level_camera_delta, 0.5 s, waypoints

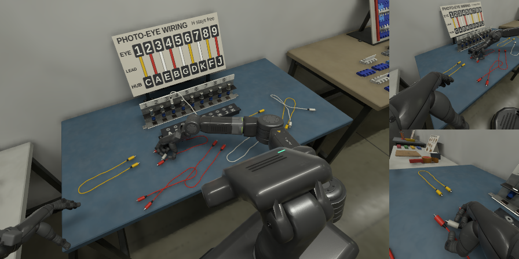R -182 787 544, -20 88 -43, -91 0 42, 13, tips 19 26 106, 18 65 107, 7 44 74, -10 40 66, -21 39 59. L -407 623 202, 47 88 8, 16 0 -99, 96, tips 15 12 123, 21 -106 124, 4 -106 125, -13 -107 122, -28 -104 102. Base. Camera 785, -4 74 67, 100 6 0

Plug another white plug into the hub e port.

R501501500500500500499t498502501i500502501m500500500r500500501l501500500 L500500500500500500500 B500500500
